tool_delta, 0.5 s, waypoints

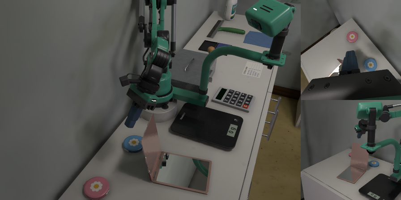R -54 488 542, -42 85 -32, -61 -1 79, 0. Camera 682, 0 61 79, 100 1 0

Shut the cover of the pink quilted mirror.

R487497519500500500500
